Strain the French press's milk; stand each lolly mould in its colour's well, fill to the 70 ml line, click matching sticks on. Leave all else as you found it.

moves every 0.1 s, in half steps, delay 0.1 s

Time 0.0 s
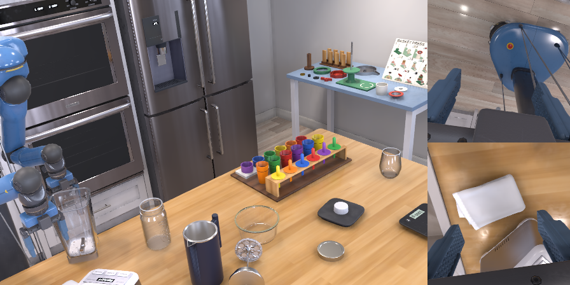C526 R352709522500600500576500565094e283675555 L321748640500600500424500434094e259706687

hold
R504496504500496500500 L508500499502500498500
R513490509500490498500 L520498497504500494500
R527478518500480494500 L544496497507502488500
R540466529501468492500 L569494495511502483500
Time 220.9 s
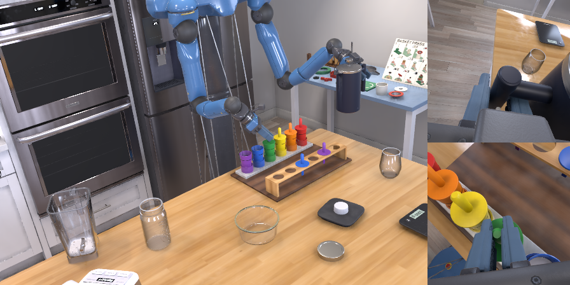C526 R539729707567574496494500400013e458708774 L654683743546547424416494446024e572704820

hold
hold
hold
R498496504
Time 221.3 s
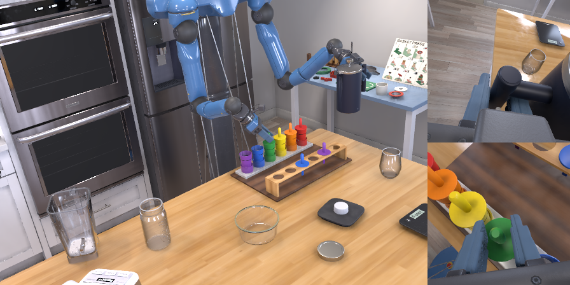C526 R539730706567574496494500400039e458708774 L654683743546547425416495446024e572704820

hold
hold
R498498500
hold
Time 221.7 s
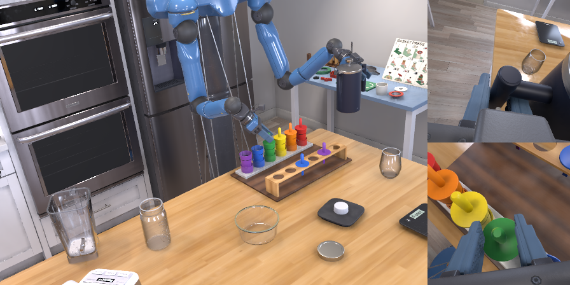C526 R539729707567574496494500400040e458708774 L654683743546547424416495446024e572704820

hold
hold
R498488502
R498474500
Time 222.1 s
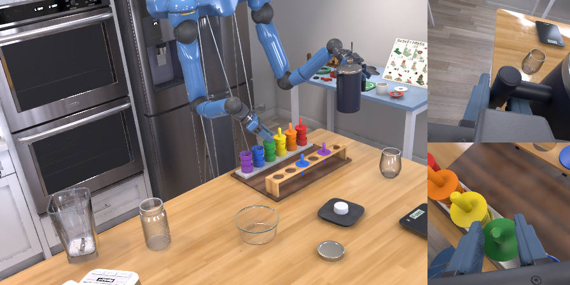C526 R539729707567574496494500400040e458708774 L654683743546547424416495446024e572704820

R505464492
R513458483
R527468464
R542482445
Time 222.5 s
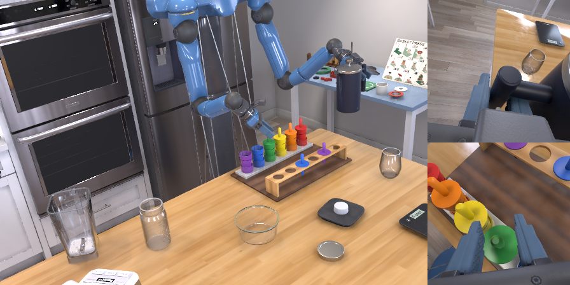C526 R540722705567574496494500400040e461707770 L654683743546547424416495446024e572704820

R555500428
R562514416
R565518411
R565518413498500500500
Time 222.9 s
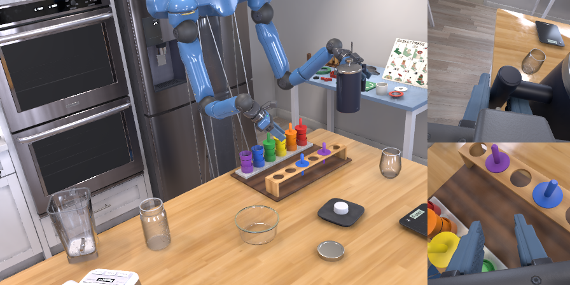C526 R552722689567574497494501400040e471702755 L654683743546547424416494446024e572704820

R558516420
R549514431
R534508452
R520504471
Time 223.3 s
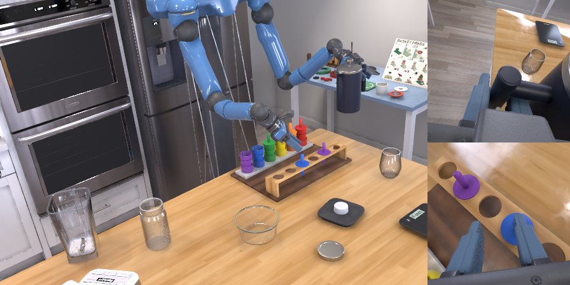C526 R566726671567574497495501400040e482692739 L654683743546547424416494446024e572704820

R509502487
hold
hold
hold
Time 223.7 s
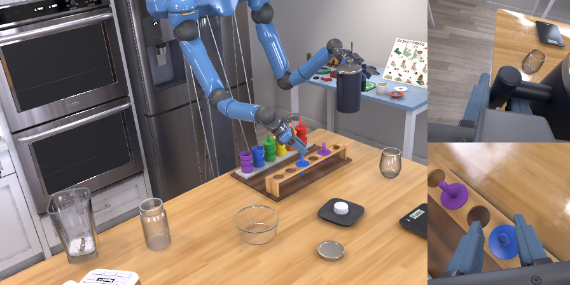C526 R569727667567574496495500400040e485688735 L654683743546547424416494446024e572704820

R498510500
R498524500
R498536498
R498544500
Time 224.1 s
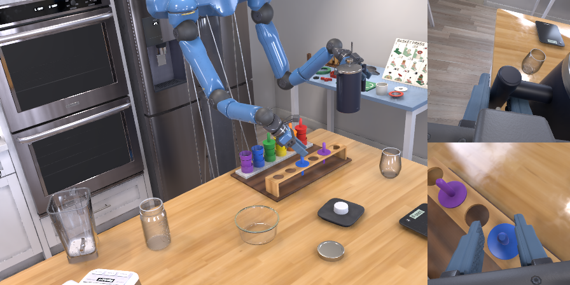C526 R569731667567574496494500400040e485688735 L654683743546547424416494446024e572704820

R498534500
R498518502
R498506502
hold
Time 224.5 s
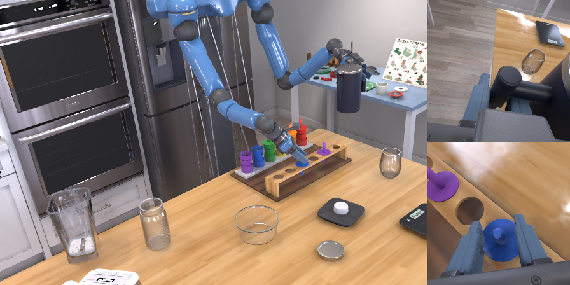C526 R569737666567574496494500400040e485688735 L654683743546547425416494446024e572704820

hold
R498498502500502502467
hold
R498498502500500500500
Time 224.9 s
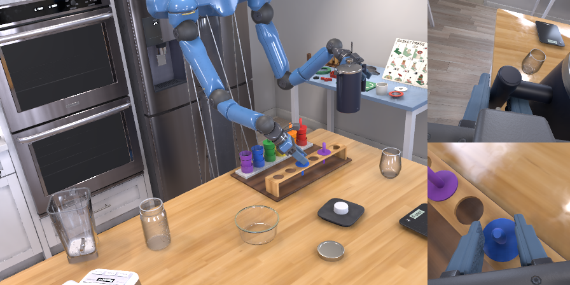C526 R569738666567574496494500400040e485688735 L654683743546547424416495446024e572704820

hold
hold
hold
hold
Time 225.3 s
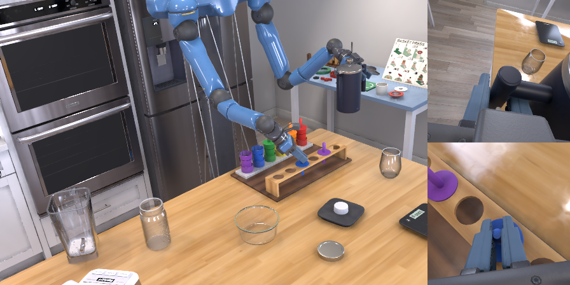C526 R569738666567574496494500400013e485688735 L654683743546547424416495446024e572704820

hold
R498486502
R498472500
R498450500
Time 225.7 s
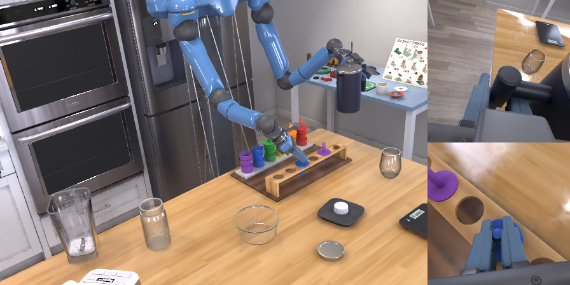C526 R569737666567574496494500400013e485688735 L654683743546547424416494446024e572704820

R496432504
R485428511
R472434520
R449450534
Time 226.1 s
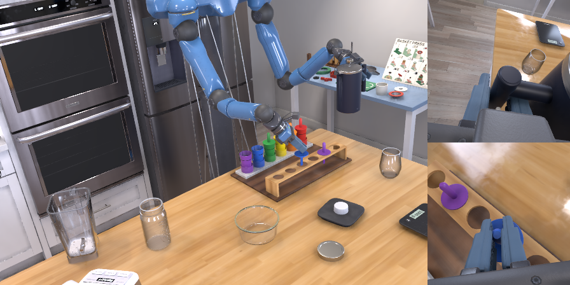C526 R568724667567574495494500400013e484689736 L654683743546547425416495446024e572704820

R428466547
R414478558
R405484563
R401490565
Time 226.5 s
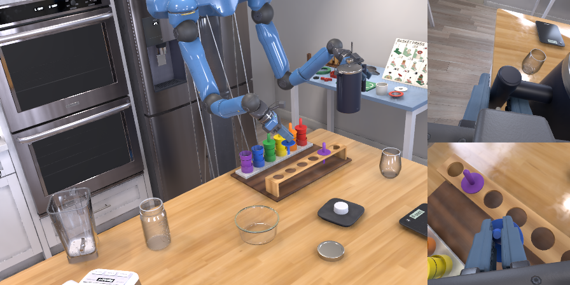C526 R554715676567574495493499400013e476697745 L654683743546547425416495446024e572704820

R405490565
R411490562
R422492554
R443494540
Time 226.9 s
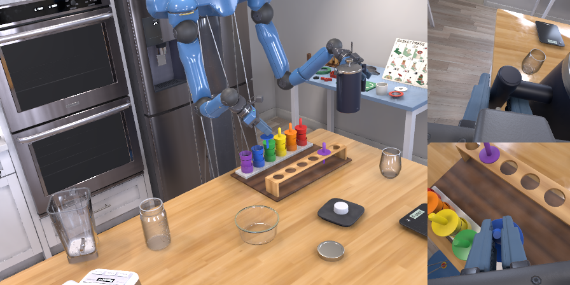C526 R534713690567574495493499400013e464705758 L654683743546547424416495446024e572704820

R464496525
R483500513
R494500504
hold
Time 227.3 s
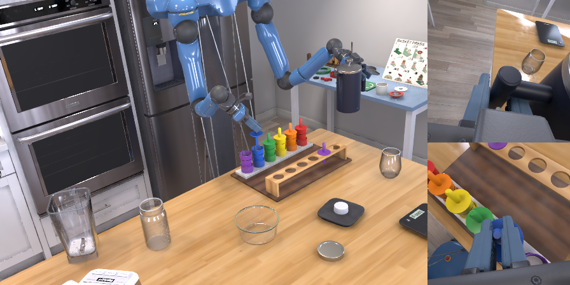C526 R525712696567574496494500400013e460706765 L654683743546547424416495446024e572704820

hold
R498512504
R500528504500498498500
R500544504
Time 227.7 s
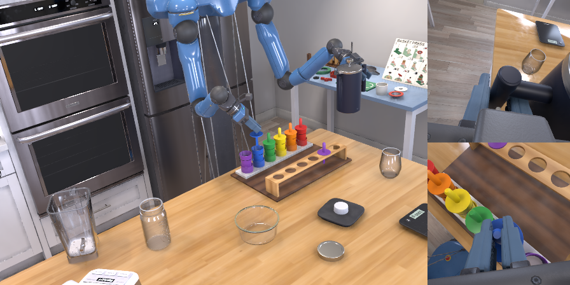C526 R525713696567575496494500400013e460707765 L654683743546547425416494446024e572704820

R498556504
R498556504
R498548502
R498534502
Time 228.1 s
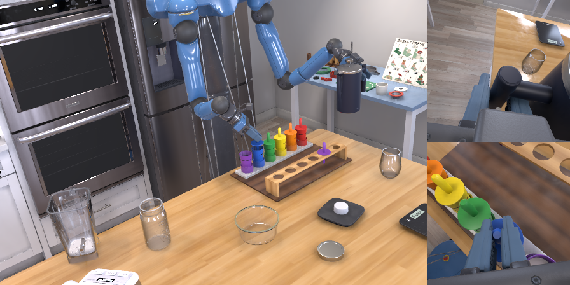C526 R525725697567574497495500400013e458707769 L654683743546547424416494446024e572704820

R498522502
R498514502
R498516502
R500516502
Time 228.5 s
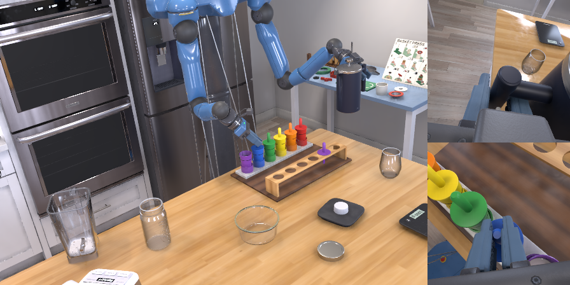C526 R525729697568574496495499400013e458708771 L654683743546547424416494446024e572704820

hold
hold
hold
hold
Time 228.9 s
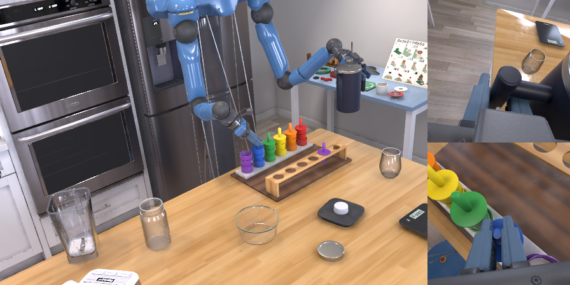C526 R525729697567574496495499400013e458708771 L654683743546547424416494446024e572704820

R500508502502500502527
R500502502
R500500502500500500500
R498500504
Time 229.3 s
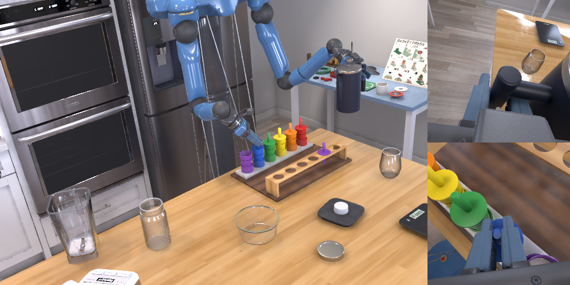C526 R525729697567574496494500400013e458708770 L654683743546547424416494446024e572704820

hold
hold
hold
hold
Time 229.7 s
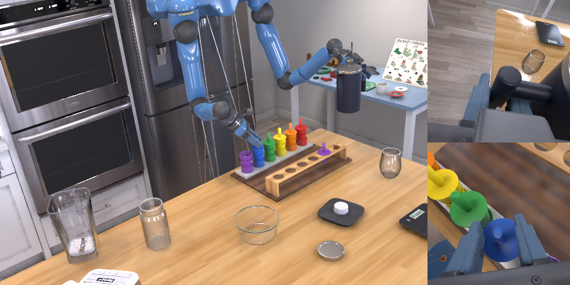C526 R525730697567574496494500400040e458708771 L654683743546547424416495446024e572704820

hold
hold
hold
R498488502
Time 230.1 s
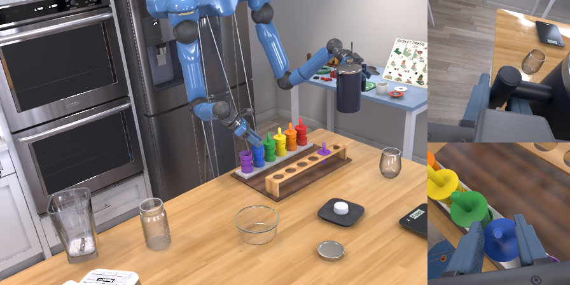C526 R525730697567574496494500400040e458708771 L654683743546547424416495446024e572704820

R500478502
R508468501
R518462497
R538464495
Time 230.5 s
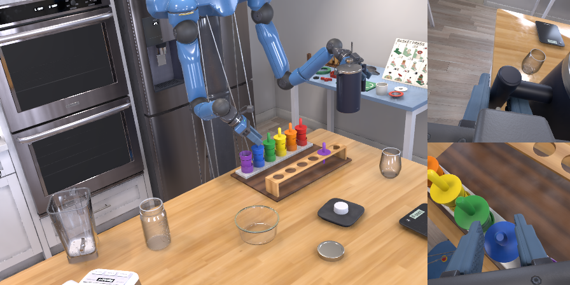C526 R526725697567574496494500400040e458707769 L654683743546547424416495446024e572704820

R561474492
R583490492
R599502489
R607510488
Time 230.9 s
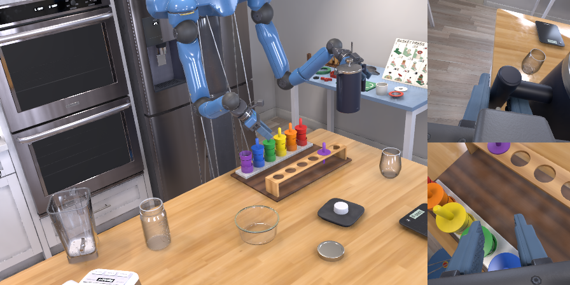C526 R540720695567574496495500400040e464706762 L654683743546547425416494446024e572704820

R609512488
R609512488
R609512486
R607512486
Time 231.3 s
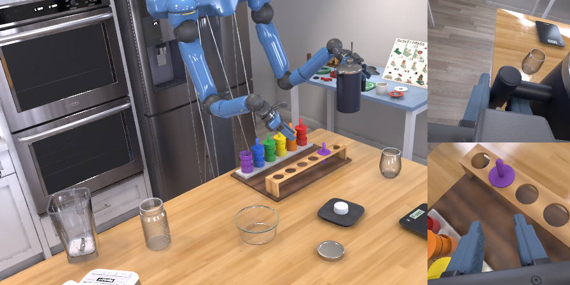C526 R564723692567574497495500400040e476701754 L654683743546547425416494446024e572704820

R605512488
R593510491
R575506491
R551504494
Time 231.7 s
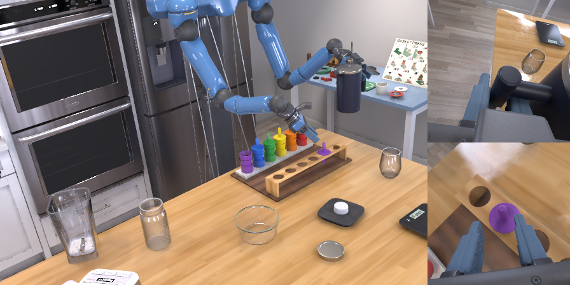C526 R588726689567574497495500400040e491692746 L654683743546547425416494446024e572704820

R530502496
R510500499
hold
hold
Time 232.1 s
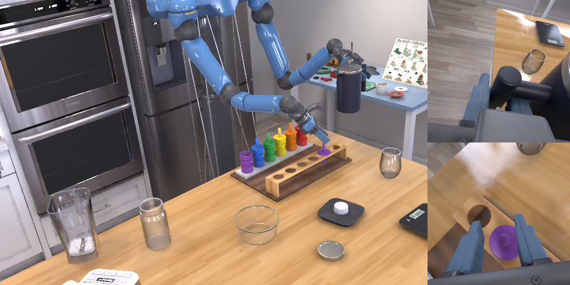C526 R596727687567574496495500400040e497687743 L654683743546547424416494446024e572704820

hold
hold
R498498500
hold
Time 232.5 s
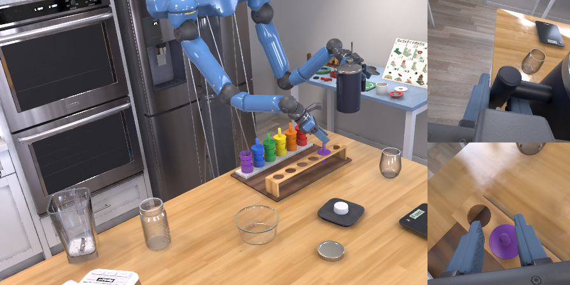C526 R596727687567574496494500400040e497687743 L654683743546547424416494446024e572704820

hold
hold
R498508500
R498522498
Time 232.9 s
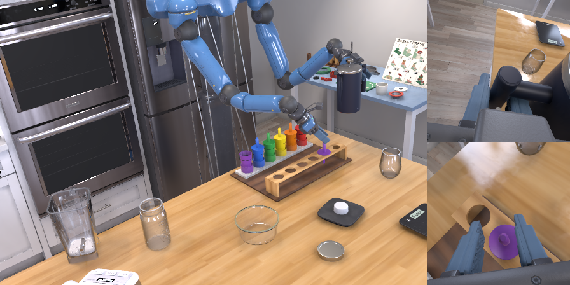C526 R596727687567574496494500400040e497687743 L654683743546547424416495446024e572704820

R498536498
R498542498
R498534500
R498518502
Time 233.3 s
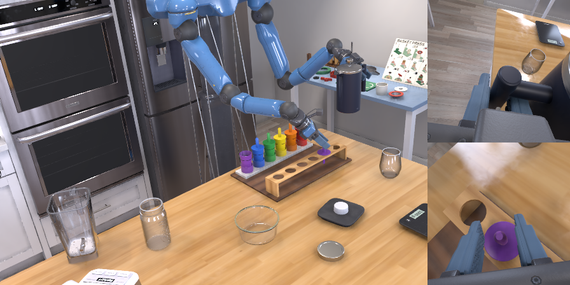C526 R596735687567574496495500400040e497686743 L654683743546547424416494446024e572704820

R496506502
R496500502
hold
R498498502500500500467
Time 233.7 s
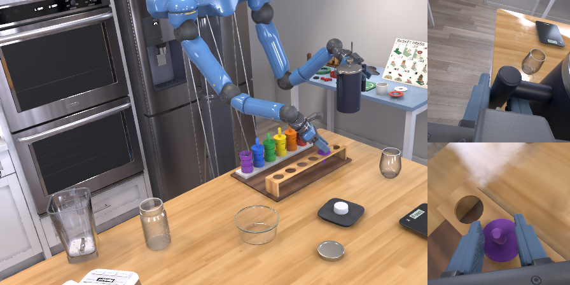C526 R596737686567574496495500400040e497686743 L654683743546547424416495446024e572704820

hold
hold
hold
hold
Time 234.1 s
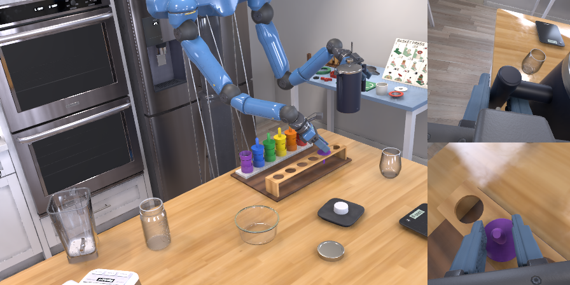C526 R596738687567574496495500400027e498686743 L654683743546547424416494446024e572704820

hold
hold
hold
R498488502
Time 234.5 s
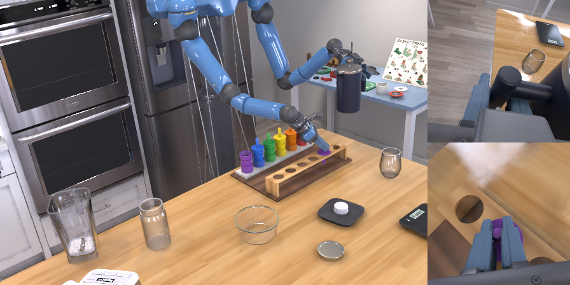C526 R596738687567574496495500400013e498686743 L654683743546547424416494446024e572704820

R498478502
R498462502
R496446502
R488436501
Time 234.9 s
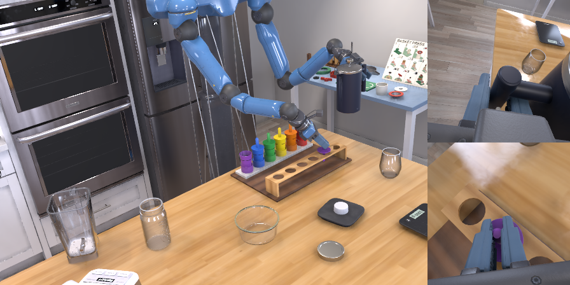C526 R596733687567574496494500400013e497686743 L654683743546547425416495446024e572704820

R474436500
R452444500
R432456501502500500500
R410472501
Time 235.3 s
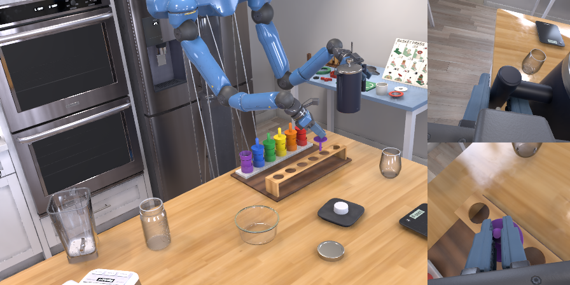C526 R588719686567574496494500400013e491691744 L654683743546547424416494446024e572704820

R394484500
R386490502500500500500
R384492501
R384494501
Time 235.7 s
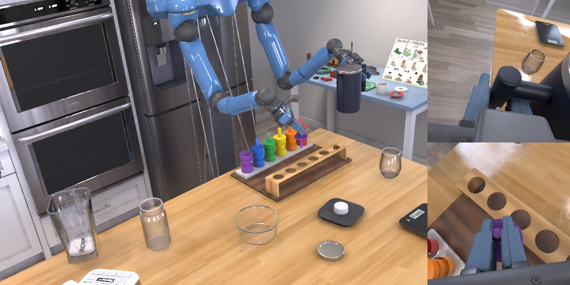C526 R565715686567574496494500400013e478699750 L654683743546547424416495446024e572704820

R386494502
R384494499
R384492499
R384492499
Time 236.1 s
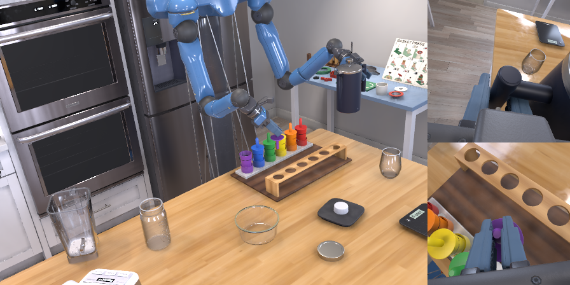C526 R543714686567574496494500400013e469702754 L654683743546547424416495446024e572704820

R390494500
R404496501
R422496502
R446496502
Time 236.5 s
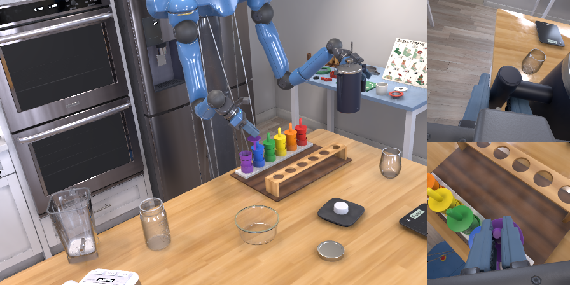C526 R520713686567574496494500400013e460705758 L654683743546547424416495446024e572704820

R468498502
R484498501
hold
hold
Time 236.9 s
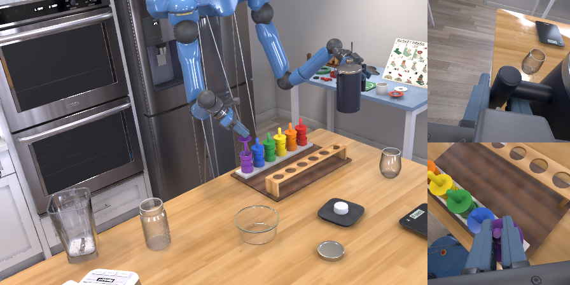C526 R512712687567574496494500400013e458705759 L654683743546547424416495446024e572704820

R498512500
R498528502
R498546502
R498558502
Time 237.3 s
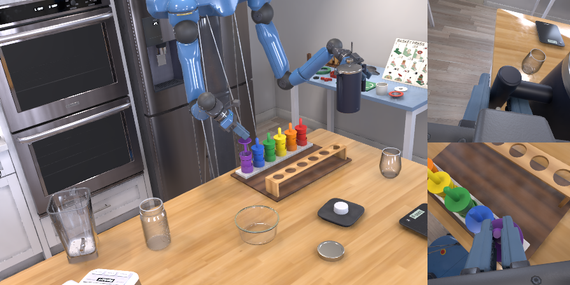C526 R512715686567574496494500400013e458706760 L654683743546547424416494446024e572704820

R498556504
R498546502
R496534502
R496522502
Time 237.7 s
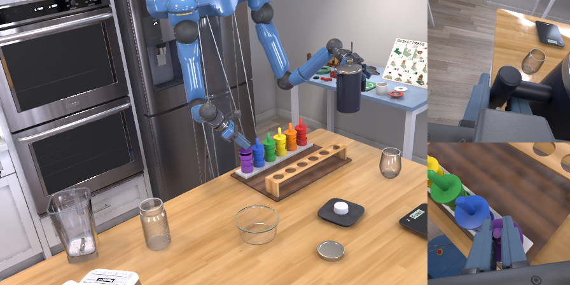C526 R512727687567574496494500400013e457707764 L654683743546547424416494446024e572704820

R498514502
R498516502
R498516502
hold
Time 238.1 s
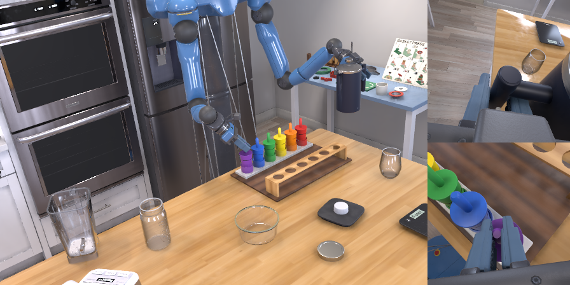C526 R512729686567574495494499400013e457707765 L654683743546547424416494446024e572704820

hold
hold
hold
R500508504502500502527
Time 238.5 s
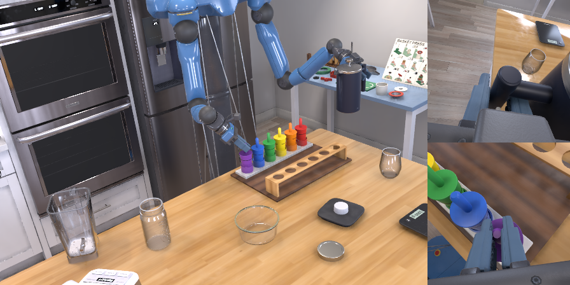C526 R512729686567574496494499400013e457707764 L654683743546547424416494446024e572704820

R500502504
R498500502
hold
hold
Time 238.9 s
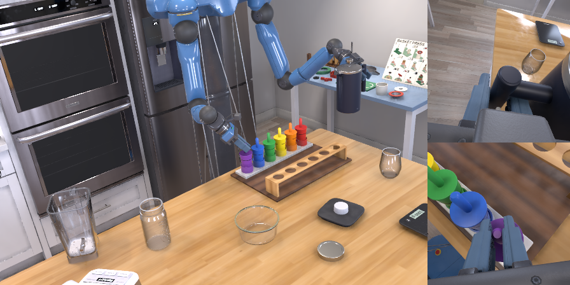C526 R512730686567574496494500400023e457707765 L654683743546547425416495446024e572704820

hold
hold
hold
hold
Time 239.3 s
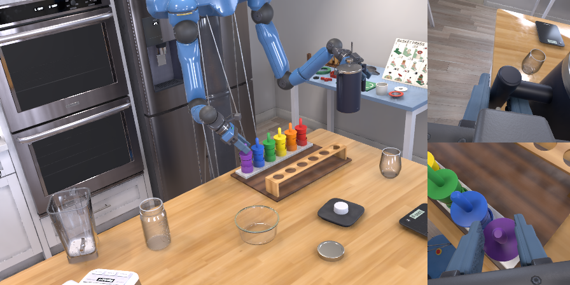C526 R512729687567575496494500400040e457707765 L654683743546547424416494446024e572704820

hold
R498492502 L498492500496498506500
R498482502 L502490498493494508500
R498472502 L508488495493486508500
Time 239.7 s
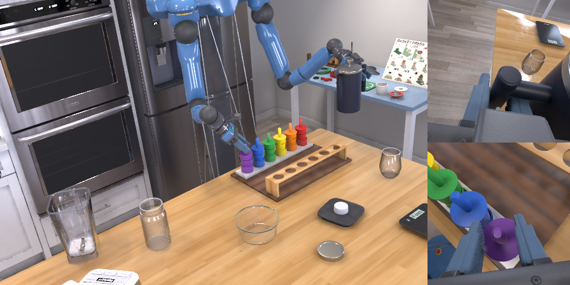C526 R512728687566575496494500400040e457707764 L654683742547547425417494445024e572704820

R498462502 L511488491493480508500
R498452504502502498500 L513488485495474508500
R500444504504502496540 L517486481495468508500
R499442510510506495540 L520484479496464506500
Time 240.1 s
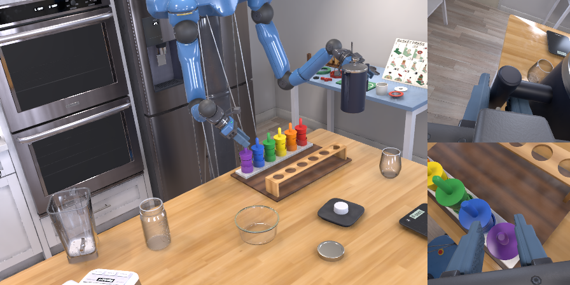C526 R512721687567574496493501400040e457706762 L657682740556547432426491433024e573703817

R499444516519510493500 L519486481496462506500
R500454524527514492500 L517486483496462504500
R502464530533518490500 L513486487494462504500
R502476532535518489488 L509488491494462504500
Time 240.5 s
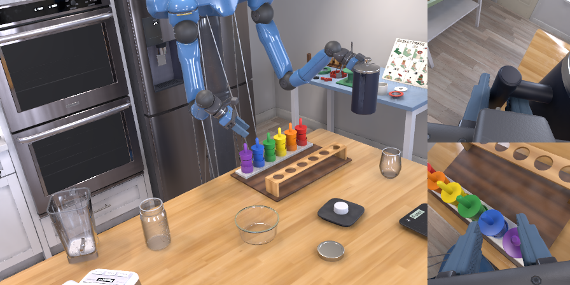C526 R512709690570571501486514402053e457705759 L662680735573548452449491414025e574701809

R502486532537518489500 L505488492494464504500
R500494530533518490500 L500488494496472502500
R500500524527514492500 L498490496494478502500
R499500518521510493500 L498492500494484502500
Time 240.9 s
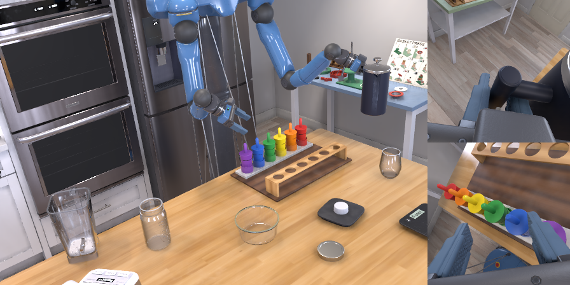C526 R513706696576565508475541412064e457706761 L665679733583548473473491404025e575697800

R499500514514506497500 L498492500494490502500
R499500508506502498500
L496492502
L494492504492500499500
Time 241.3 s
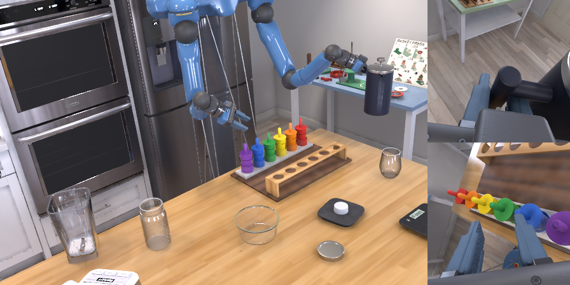C526 R513706699578561511471551419041e456706763 L665679732585549480482491402025e575696797

L496492502492500497500
hold
hold
hold
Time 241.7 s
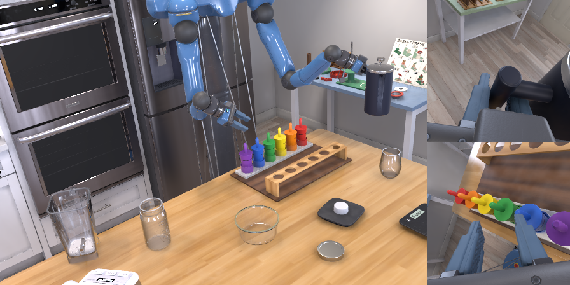C526 R513706699578561511472551419041e456706763 L665679733586548480482491402025e575696798

L496492502492500499500
R496498504
hold
L496492502494500500500
